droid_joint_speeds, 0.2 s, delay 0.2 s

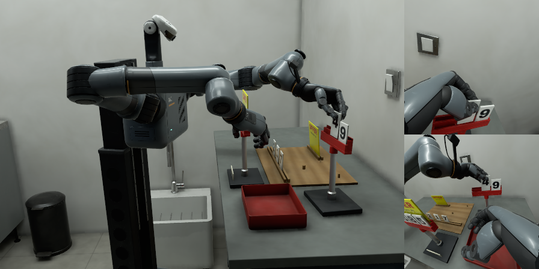R joints 70 118 -63 120 153 -56 8, 447 -274 1086, -32 64 -70, 94 31 -15, 40, tips 17 18 124, 26 75 125, 6 75 124, -15 75 121. L joints 93 21 -58 64 -136 59 -69, 701 -198 1134, 37 -69 -63, -90 -44 -4, 0, tips 17 -37 123, 24 -53 125, 6 -53 123, -13 -51 121. Torso joints 605. Base. Camera 640 -1351 1384, -28 92 -26, 96 28 -5

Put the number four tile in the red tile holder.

[0.00, 0.00, 0.00, 0.00, 0.00, 0.00, 0.00, 0.59, 0.000, 0.000, 0.000, 0.000, 0.000, 0.000, 0.000, 0.000, 0.000, 0.000, 0.000, 0.000, -0.04, 0.02, -0.03, 0.05, -0.04, -0.04, 0.04, 1.00, 0.000, 0.000, 0.000, 0.000, 0.000, 0.000, 0.000, 0.000, 0.000, 0.000, 0.000, 0.000, 0.000, 0.000, 0.000, 0.00]
